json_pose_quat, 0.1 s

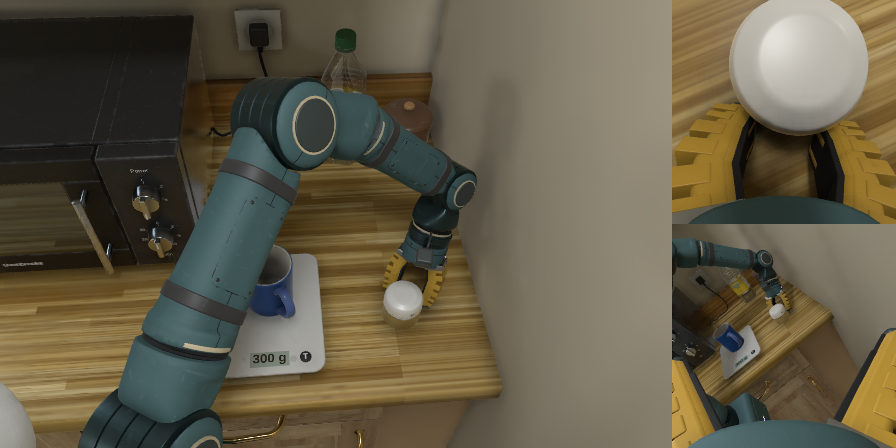R 353 -99 315, 29 94 -20, 86 -34 -38, 87. L 403 474 18, -26 -41 -87, -85 53 0, 37. Camera 212 -19 822, 8 62 -78, 100 -9 3
{"right": {"position": [0.353, -0.099, 0.315], "rotation": [0.470, -0.702, -0.328, -0.424], "gripper": 0.087}, "left": {"position": [0.403, 0.474, 0.018], "rotation": [0.219, 0.470, -0.846, 0.122], "gripper": 0.037}}

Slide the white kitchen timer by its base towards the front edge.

{"left": {"position": [0.405, 0.481, 0.021], "rotation": [0.217, 0.485, -0.838, 0.125], "gripper": 0.035}}
